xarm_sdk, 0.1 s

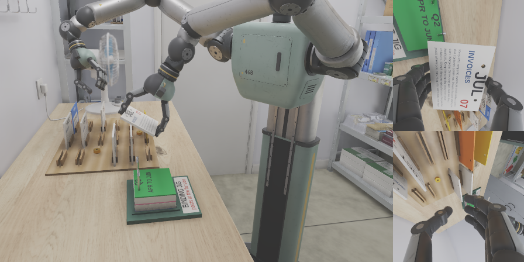R 537 -436 240, -3 61 -79, -74 52 43, 22, tips 0 -21 146, 23 20 147, 0 19 147, -23 19 147. L 542 -130 196, 42 -28 -86, 64 -59 50, 100, tips 0 60 145, 23 -58 147, 0 -58 147, -23 -58 147. Base. Camera 1026 614 485, -65 -68 -34, -73 68 3
right.set_servo_cartesian([537.1, -435.9, 240.0, 151.4, 25.9, -138.2])
right.set_gripper_position(151)
right.move_thumb(0.0, -21.0, 145.6)
right.move_index(23.0, 19.6, 147.1)
right.move_middle(0.0, 19.0, 147.2)
right.move_ring(-23.0, 19.1, 146.8)
left.set_servo_cartesian([541.6, -130.0, 195.7, 150.1, -4.0, 49.8])
left.set_gripper_position(674)
left.move_thumb(0.0, 59.9, 145.3)
left.move_index(23.0, -57.9, 146.7)
left.move_middle(0.0, -57.9, 147.0)
left.move_ring(-23.0, -58.0, 147.1)
base.move(0.0, 0.0, 0.0)

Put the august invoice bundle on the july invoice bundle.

right.set_servo_cartesian([555.1, -495.8, 212.8, 163.9, 23.8, -130.4])
right.set_gripper_position(153)
right.move_thumb(0.0, -21.8, 145.6)
right.move_index(23.0, 19.7, 147.1)
right.move_middle(0.0, 18.8, 147.1)
right.move_ring(-23.0, 18.7, 146.7)
left.set_servo_cartesian([553.4, -68.4, 174.9, 163.3, -2.1, 53.7])
left.set_gripper_position(576)
left.move_thumb(0.0, 49.1, 146.7)
left.move_index(23.0, -51.0, 147.5)
left.move_middle(0.0, -51.7, 147.9)
left.move_ring(-23.0, -52.3, 148.0)
